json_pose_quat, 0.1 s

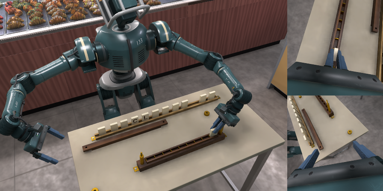R 473 -441 1036, 22 61 -76, 94 -34 0, 110. L 579 256 936, 0 -52 -85, -100 0 0, 11. Base. Camera 1137 -306 1834, -69 26 -67, 37 93 -3
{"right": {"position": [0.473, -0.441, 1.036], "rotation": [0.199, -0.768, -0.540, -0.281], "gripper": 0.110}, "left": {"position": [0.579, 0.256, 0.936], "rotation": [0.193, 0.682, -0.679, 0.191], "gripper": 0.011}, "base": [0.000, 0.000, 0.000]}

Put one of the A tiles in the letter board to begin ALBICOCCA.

{"left": {"position": [0.579, 0.256, 0.935], "rotation": [0.197, 0.683, -0.678, 0.189], "gripper": 0.030}}
